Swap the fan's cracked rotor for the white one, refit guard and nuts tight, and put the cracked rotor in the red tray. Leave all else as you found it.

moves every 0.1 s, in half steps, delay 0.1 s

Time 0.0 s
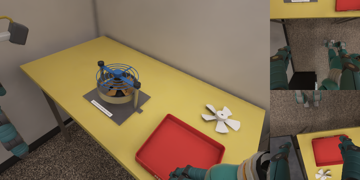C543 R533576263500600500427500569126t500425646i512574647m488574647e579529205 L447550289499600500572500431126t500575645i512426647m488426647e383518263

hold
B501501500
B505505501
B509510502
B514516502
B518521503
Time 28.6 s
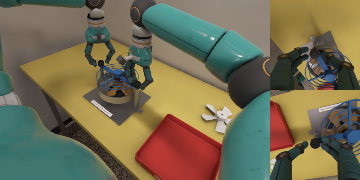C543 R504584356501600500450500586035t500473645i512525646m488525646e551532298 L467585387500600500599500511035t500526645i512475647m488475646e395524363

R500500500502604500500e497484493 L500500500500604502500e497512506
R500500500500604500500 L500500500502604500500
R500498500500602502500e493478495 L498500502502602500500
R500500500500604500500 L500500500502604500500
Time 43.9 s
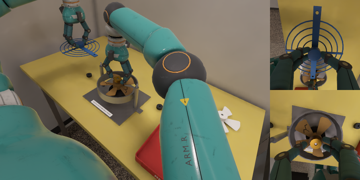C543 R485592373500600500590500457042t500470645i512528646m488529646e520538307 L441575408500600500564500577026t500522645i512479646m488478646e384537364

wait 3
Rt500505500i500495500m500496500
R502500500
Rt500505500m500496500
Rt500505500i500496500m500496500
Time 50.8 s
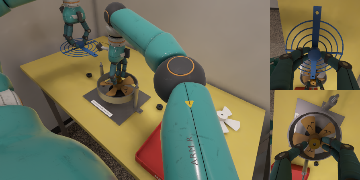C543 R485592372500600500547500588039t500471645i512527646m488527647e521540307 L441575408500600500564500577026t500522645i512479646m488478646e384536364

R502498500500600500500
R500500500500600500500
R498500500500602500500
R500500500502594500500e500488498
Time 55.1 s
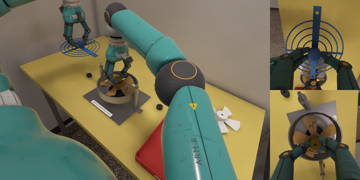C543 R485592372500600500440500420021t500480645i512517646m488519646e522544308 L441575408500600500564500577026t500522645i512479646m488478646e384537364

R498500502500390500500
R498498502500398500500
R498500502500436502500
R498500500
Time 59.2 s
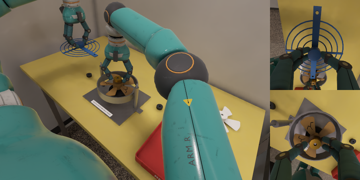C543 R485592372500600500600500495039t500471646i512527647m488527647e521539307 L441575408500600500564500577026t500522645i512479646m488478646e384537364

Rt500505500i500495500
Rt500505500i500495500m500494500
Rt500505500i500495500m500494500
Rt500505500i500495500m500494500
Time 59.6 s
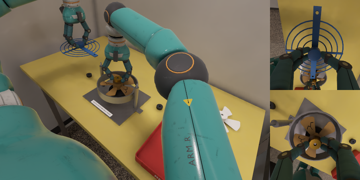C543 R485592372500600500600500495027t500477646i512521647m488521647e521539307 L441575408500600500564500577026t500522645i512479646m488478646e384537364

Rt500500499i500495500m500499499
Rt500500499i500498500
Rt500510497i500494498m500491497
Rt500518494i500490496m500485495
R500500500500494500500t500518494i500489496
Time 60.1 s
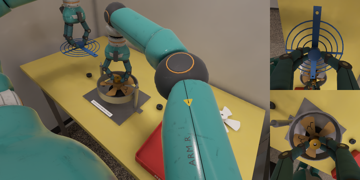C543 R485592372500600500600500495023t500479645i512518647m488519647e521539307 L441575408500600500564500577026t500522645i512479646m488478646e384537364

R500500500500464500500
R502498500500432500500t500516494e500498500
R502498500500410500500
R502500500500396500500
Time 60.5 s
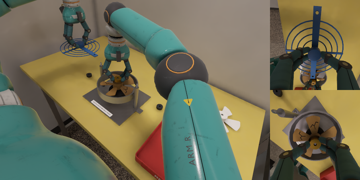C543 R485592372500600500592500539021t500480645i512517646m488519647e521539307 L441575408500600500564500577026t500522645i512479646m488478646e384536364

R502500500500390500500t500518493i500488496m500485495
R502498500500390500500t500517494i500489496m500486496e502502498
R502498500500390500500t500519492i500488495m500484495
R502500500500390500500t500521491i500486494m500483494
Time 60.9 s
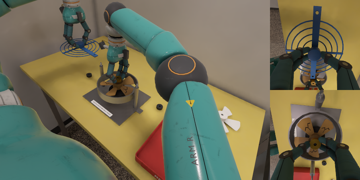C543 R485592372500600500542500591021t500480646i512517646m488518647e521540307 L441575408500600500564500577026t500522645i512479646m488478646e384536364

R502500500500390500500t500522490i500485494m500482493
R502500500500390500500e500500500
R502500502500390500500
R502498502500390500500
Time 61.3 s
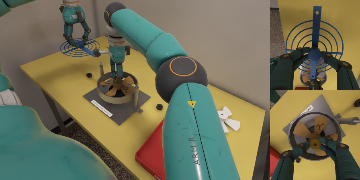C543 R485592372500600500461500592021t500480645i512517646m488518647e522541307 L441575408500600500564500577026t500522645i512479646m488478646e384536364

R502498502500390500500
R500500502500390500500
R500500502502390500500e502496500
R500498502502390500500
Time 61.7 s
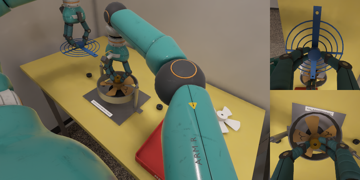C543 R485592372500600500403500523021t500480645i512517646m488518647e522542308 L441575408500600500564500576026t500522645i512479646m488478646e384536364

R500498502500390500500
R500500502500388500500
R500500502500388500500
R500498502500390500500e496502501
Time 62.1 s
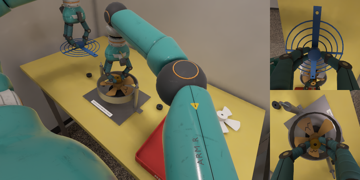C543 R485592372500600500412500452021t500480645i512517646m488518647e522543308 L441575408500600500564500577026t500522645i512479646m488478646e384537364

R498498502500390500500
R498498500500390500500
R498498500500390500500e496498501
R498500500500396500500t500519492i500487495m500484494
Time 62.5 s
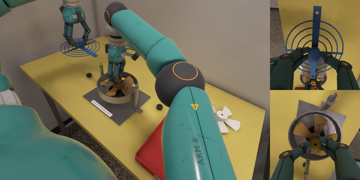C543 R485592372500600500477500403021t500480645i512517646m488518647e522544308 L441575408500600500564500577026t500522645i512479646m488478646e384537364

R498498500500436500500t500515495i500490497m500487496
R500498500500478500500
Rt500516494i500490496
hold
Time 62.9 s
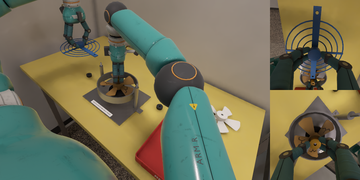C543 R485591372500600500515500401021t500480645i512517646m488518647e521544308 L441575408500600500564500577026t500522645i512479646m488478646e384537364

Rt500512496i500492497m500490497
R500500500500502500500t500504499i500497499m500497499
R500500500500508500500t500499500i500501500m500501500
R500500498500520500500t500498500i500502500m500502500
R498500498500536500500t500497500i500503500m500503500
R500500500500566500500t500496500i500504500m500504500
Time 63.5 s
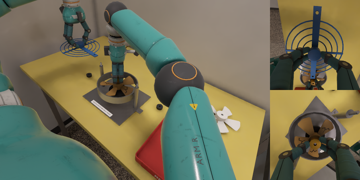C543 R485591372500600500504500400026t500477646i512519647m488520647e522544308 L441575408500600500564500577026t500522645i512479646m488478646e384537364

R500500500500590500500t500493500i500509500m500508500e500492498
R500500500500602500500i500507500m500506499
R500500500502604500500t500497499
R500502500500604500500
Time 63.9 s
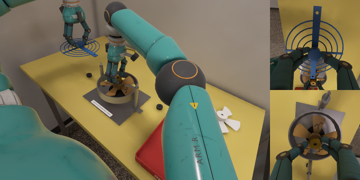C543 R485591372500600500449500414038t500471646i512526647m488526647e522543308 L441575408500600500564500577026t500522645i512479646m488478646e384536364

R502500500500604500500t500501500
R500498500500604500500e496490499
R500498500500604500500
R500500500500604500500
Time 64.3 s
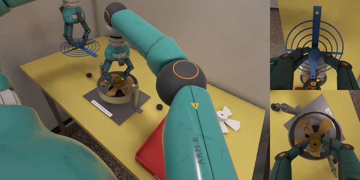C543 R485591372500600500401500486040t500471646i512528647m488528646e522542308 L441575408500600500564500577026t500522645i512479646m488478646e384536364

R500502500500602500500
R500500500500604500500e498494498
R500500500500604500500
R500498500500604500500
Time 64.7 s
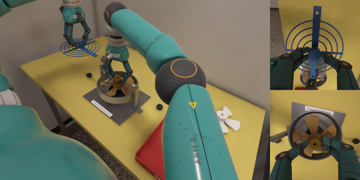C543 R485592372500600500420500561040t500471646i512528647m488528646e521542308 L441575408500600500564500577026t500522645i512479646m488478646e384537364

R500500498500602500500
R500500500502602500500e502490498
R500500500502604500500
R500500500500604500500
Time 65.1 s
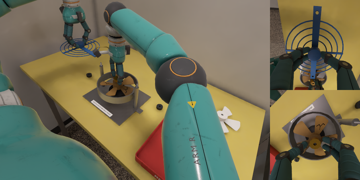C543 R485591372501600500486500599040t500471646i512528647m488528646e522540307 L441575408500600500564500577026t500522645i512479646m488478646e384537364

R500500500500604502500
R500500500500604500500e499490496
R500500500500604500500
R498500500500602500500
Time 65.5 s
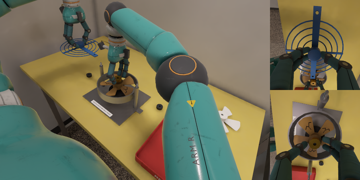C543 R485592372500600500553500585040t500471646i512528647m488528646e521540307 L441575408500600500564500577026t500522645i512479646m488478646e384536364

R500502500500602500500
R500498500500604500500e499490494 Lt500483494m500516495
R500498500502596500500
R500500500502560500500
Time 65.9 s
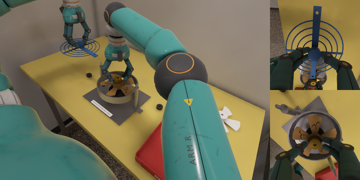C543 R485591372500600500599500514040t500471646i512528647m488528646e521538307 L441575408500600500564500576026t500522645i512479646m488479646e384537364

R500500498500522500500
hold
hold
Rt500505500i500496500m500496500
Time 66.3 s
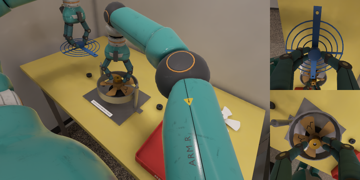C543 R485592372500600500600500495040t500471646i512528647m488528646e521538307 L441575408500600500564500577026t500522645i512480646m488479646e384537364

Ri500495500m500495500
Rt500506500i500495500
Rt500506500i500495500m500495500
Rt500501500i500495500m500495500
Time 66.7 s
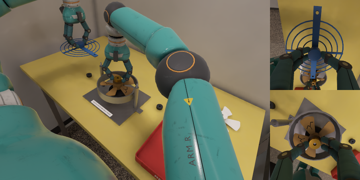C543 R485592372500600500600500496030t500476646i512523647m488524646e521538307 L441575408500600500564500577026t500522645i512480646m488479646e384537364

Ri500495500m500495500
Ri500495500m500495500
Ri500499500m500495500
Ri500501500m500495500
Rt500505498i500496499m500498499
Rt500513496i500490497m500493497
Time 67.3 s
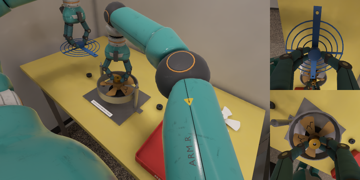C543 R485592372500600500600500496024t500477645i512518647m488517647e521538307 L441575408500600500564500577026t500522645i512480646m488479646e384537364

Rt500514495m500492496
R500500500500494500500t500515495i500489496m500490496
R500498500500464500500t500515494i500488496m500489496
R500498500500432500500
R500498500500410500500
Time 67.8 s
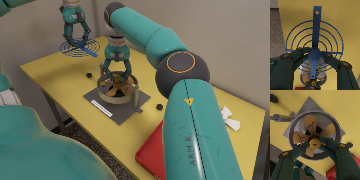C543 R485592372500600500599500515022t500478645i512518647m488517646e521538307 L441575408500600500564500577026t500522645i512480646m488479646e384537364

R500498500500396500500t500515495e500502502
R500498500500392500500
R500498500500390500500
R500500500498390500500
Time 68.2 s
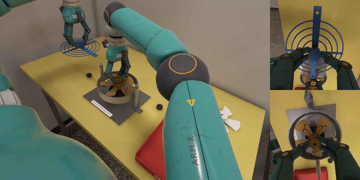C543 R485591372500600500551500586022t500478645i512518647m488516646e522540307 L441575408500600500564500577026t500522645i512480646m488479646e384536364

R500500500498390500500e494504501
R500498500500390500500
R500498500500388500500
R500500500500390500500
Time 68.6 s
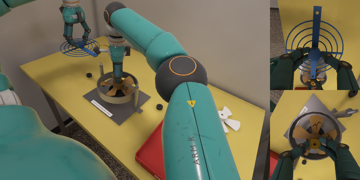C543 R485591372500600500470500596022t500478645i512518647m488516646e521541307 L441575408500600500564500577026t500522645i512480646m488479646e384536364

R500500500500390500500e500500500
R500498500500390500500
R500498500500390500500
R500500500500390500500
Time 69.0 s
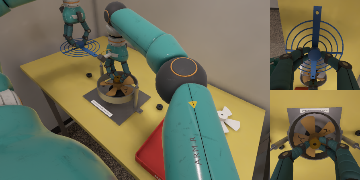C543 R485591372500600500410500543022t500478645i512518647m488516646e522542308 L441575408500600500564500577026t500522645i512480646m488479646e384536364

R500500500500388500500
R500500500500388498500e498500500
R500498500500390498500
R502498500500390500500
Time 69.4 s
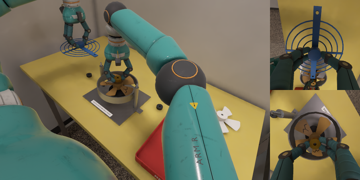C543 R485591372500600500408500461022t500478645i512518647m488516646e522543308 L441575408500600500564500577026t500522645i512480646m488479646e384536364

R502498500500390500500t500516494i500486495m500488496
R500496500500388500500t500517493i500485494m500487495e496496501
R500496500500390500500t500518493i500484494m500486495
R500494500500392500500t500520492i500483493m500485494
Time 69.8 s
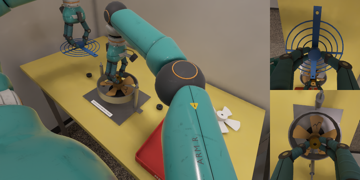C543 R485591372500600500467500406022t500479645i512518646m488517646e522543308 L441575408500600500564500577026t500522645i512480646m488479646e384536364

R500494500500400500500
R500498500500438500500
R500500500500476500500m500485494
R500500500500494500500
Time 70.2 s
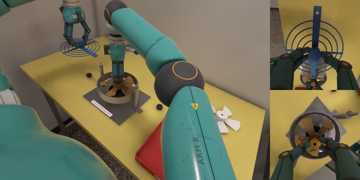C543 R485590372500600500515500401021t500479645i512518646m488516646e522544308 L441575408500600500564500577026t500522645i512480646m488479646e384536364

hold
hold
R500488500
R506474499
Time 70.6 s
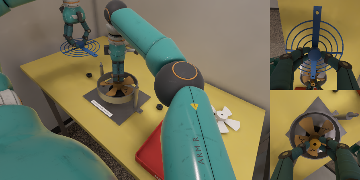C543 R485590372500600500516500401021t500479645i512518646m488516646e521544308 L441575408500600500564500577026t500522645i512480646m488479646e384536364

R530462502500508500500
R560460505500514500500
R582472506500518500500e548478491
R592488507500520500500
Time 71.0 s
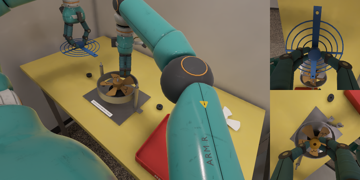C543 R497582373500600500507500400021t500479645i512518646m488516646e527539307 L441575408500600500564500576026t500522645i512480646m488479646e384536364

R594500507500522500500
R594508507500522500500
R592518507500520500500
R590526507500520498500
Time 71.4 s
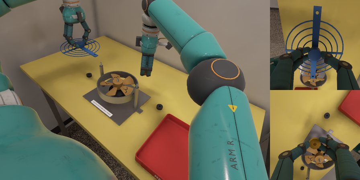C543 R517584375500600500491500400021t500479645i512518646m488516646e539541305 L441575408500600500564500577026t500522645i512480646m488479646e384537364

R580544507500518498500
R568562506500516500500
R546576503500512500500
R528584502
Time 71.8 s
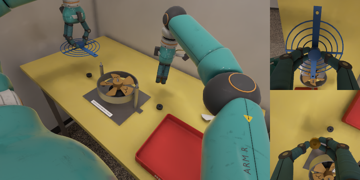C543 R531594376500600500480500402021t500479645i512518646m488516646e546546304 L441575408500600500564500577026t500522645i512480646m488479646e384537364

R512578502e519536497
R502566500
R500552500
R500538500
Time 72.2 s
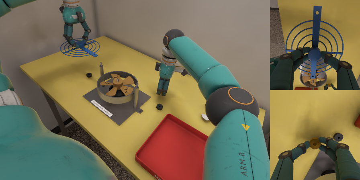C543 R534612376500600500478500402021t500479645i512518646m488516646e551556303 L441575408500600500564500577026t500522645i512480646m488479646e384537364

R500524500
R498514500
R498506500500502500500
R500502500
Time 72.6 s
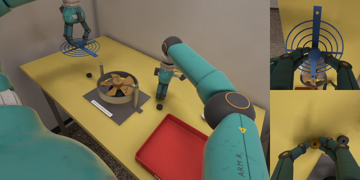C543 R534615376500600500478500402021t500479645i512518646m488516646e551558304 L441575408500600500564500577026t500522645i512480646m488479646e384537364

R500502500
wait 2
Rt500511496i500491497m500492497
Rt500501500i500499500m500499500
R500500500t500498500i500501500m500501500
Rt500498500i500503500m500503500
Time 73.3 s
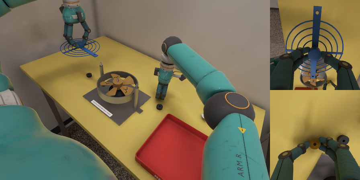C543 R534615376500600500478500403023t500477646i512518646m488517646e551558304 L441575408500600500564500577026t500522645i512480646m488479646e384537364

R500500500t500497500i500504500m500504500
R500496500t500493500i500509500m500511500
R500484500t500488500i500513500m500514500
R500466500t500492500
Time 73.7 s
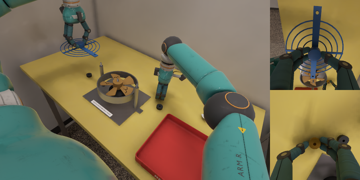C543 R534615376500600500478500403035t500472646i512525647m488524646e551557304 L441575408500600500564500577026t500522645i512480646m488479646e384537364

R500436500m500507500
R498410500
R488406498
R474414496e469448502 Le500500500
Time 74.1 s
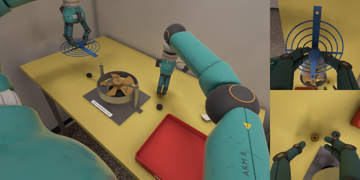C543 R533602376500600500477500403050t500466646i512533647m488533646e550551304 L441575408500600500564500577026t500522645i512480646m488479646e384537364

R452428497
R432442494
R418460494
R412474493
